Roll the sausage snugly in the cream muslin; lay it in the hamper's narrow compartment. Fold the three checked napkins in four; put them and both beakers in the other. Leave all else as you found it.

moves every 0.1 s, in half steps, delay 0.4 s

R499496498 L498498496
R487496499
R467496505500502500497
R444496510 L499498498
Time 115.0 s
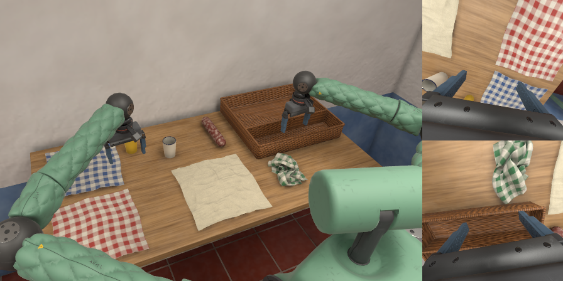C539 R596714547500600500413500450110e710674493 L433707483500600500413500450110e400667362

R426496515500502500495
R416498517502502499500
R414498518502504499500
R417496519
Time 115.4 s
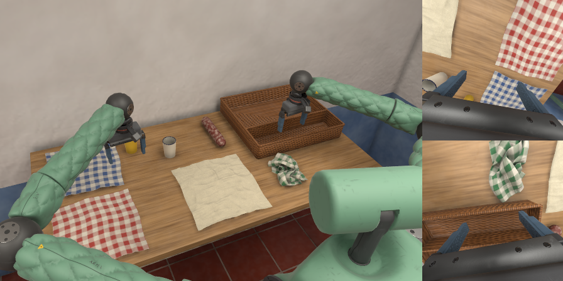C539 R590714549500600500413500451109e704674497 L433707483500600500413500450110e400667362

R417496519501502502497e409494537
R417498519501504502500
R420498520
R420498522502502499500
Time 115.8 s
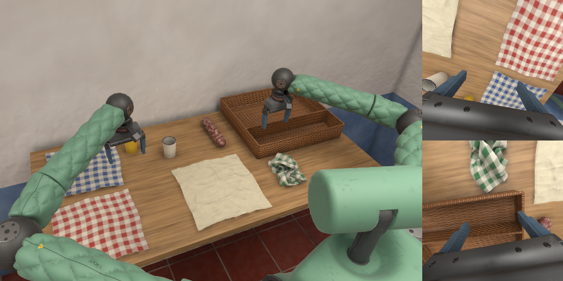C539 R572714554501600500412500453105e688674505 L433707483500600500413500450110e400667362

R420498522502502499495
R420500522501504502500
R420502522501504502500
R424506525
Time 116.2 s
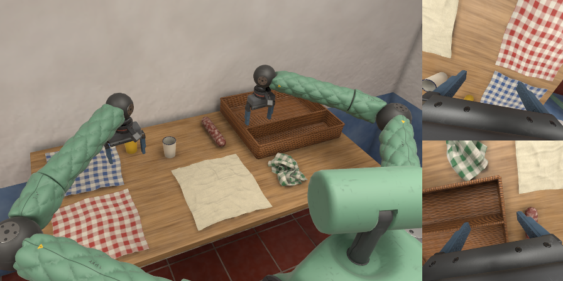C539 R554714559500600500411500455102e671672511 L433707483500600500413500450110e400667362

R426512524502502499495
R426522524
R426530526501502502497
R433532525501504502500
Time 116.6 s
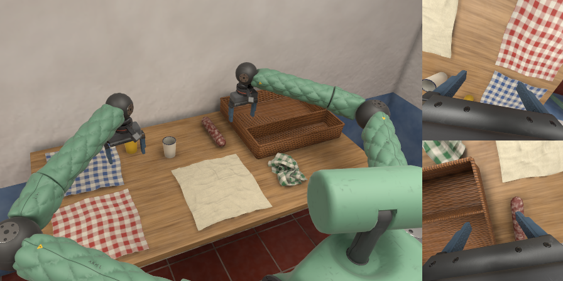C539 R537716564500600500410500457097e654672515 L433707483500600500413500450110e400667361

R438532523
R451526518
R462520513
R480510508
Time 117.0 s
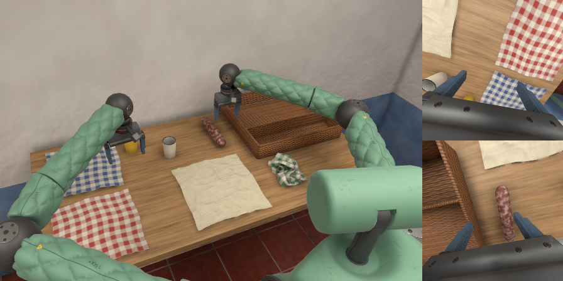C539 R521722571500600500409500459089e637675517 L433707483500600500413500450110e400666361

hold
hold
hold
hold
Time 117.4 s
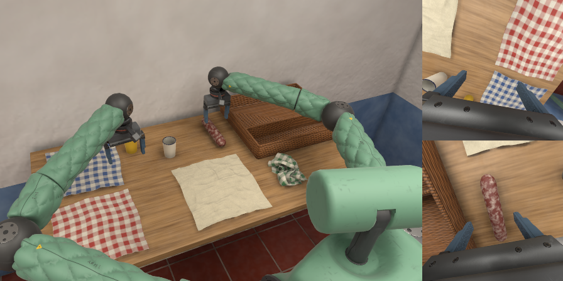C539 R513727574500600500409500459089e627677516 L433707483500600500413500450110e400666361

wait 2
R504494498
R506494498
hold
R504498498500502500500
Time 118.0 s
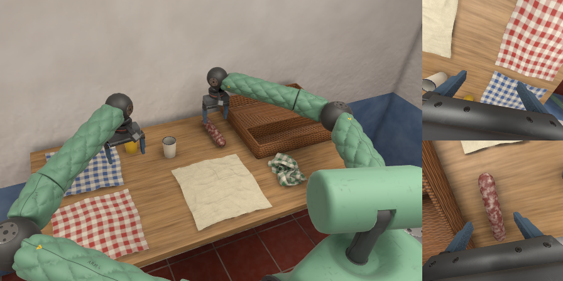C539 R513727574500600500409500459089e627677516 L433707483500600500413500450110e400666361

R502498499
R502500499500500500495
R500512500
R500528500500498500489
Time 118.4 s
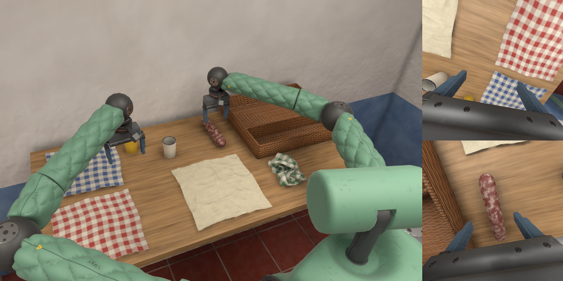C539 R513727574500600500409500459089e627677516 L433707483500600500413500450110e400666361

R498546501
R496556502500498500494
R496554502
R498548501
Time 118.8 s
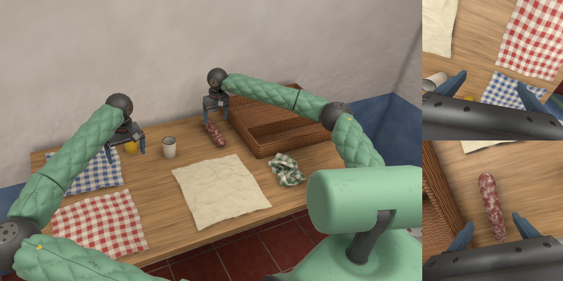C539 R513730574500600500409500459077e626678516 L433707483500600500413500450110e400666361

R501534502
R500522500
R502508499
R502502499501500502497
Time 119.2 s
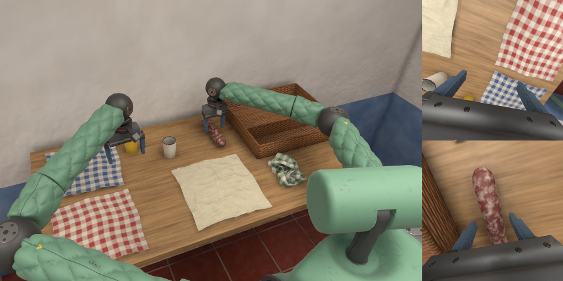C539 R512742575501600500409500458071e625684516 L433707483500600500413500450110e400666361

hold
hold
hold
hold
